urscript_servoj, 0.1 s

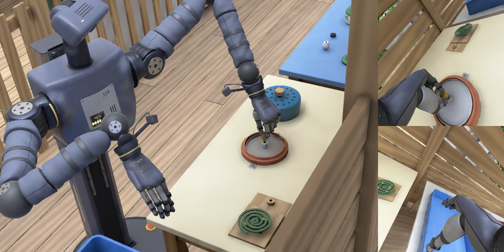R joints 89 36 -67 112 -119 99 -112, 534 -113 255, 0 0 -100, 100 0 0, 96, tips 15 -12 123, 21 106 124, 4 106 125, -13 107 122, -28 104 102. L joints -1 117 -35 122 74 -11 31, 410 429 74, 0 0 -100, -98 20 0, 5, tips 15 -31 124, 16 -59 125, 7 -45 63, -11 -42 56, -22 -42 51. Torso joints 677. Base. Camera 1453 -654 1290, -64 47 -61, 65 75 -11
servoj([1.5470, 0.6348, -1.1726, 1.9633, -2.0729, 1.7304, -1.9624]) # right
rq_move(0) # right
set_thumb([0.015, -0.012, 0.123]) # right
set_index([0.021, 0.106, 0.124]) # right
set_middle([0.004, 0.106, 0.125]) # right
set_ring([-0.013, 0.107, 0.122]) # right
set_little([-0.028, 0.104, 0.102]) # right
servoj([-0.0156, 2.0484, -0.6066, 2.1258, 1.2867, -0.1941, 0.5458]) # left
rq_move(241) # left
set_thumb([0.015, -0.031, 0.124]) # left
set_index([0.016, -0.059, 0.125]) # left
set_middle([0.007, -0.045, 0.063]) # left
set_ring([-0.011, -0.042, 0.056]) # left
set_little([-0.022, -0.042, 0.051]) # left
set_torso([0.677])
set_base([0.000, 0.000, 0.0000])

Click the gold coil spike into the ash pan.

servoj([-0.0154, 2.0398, -0.6137, 2.1202, 1.2784, -0.1917, 0.5446]) # left
rq_move(255) # left
set_thumb([0.016, -0.045, 0.119]) # left
set_index([0.018, -0.045, 0.120]) # left
set_middle([0.007, -0.044, 0.063]) # left
set_ring([-0.011, -0.043, 0.056]) # left
set_little([-0.022, -0.041, 0.051]) # left
set_base([0.000, 0.000, -0.0003])
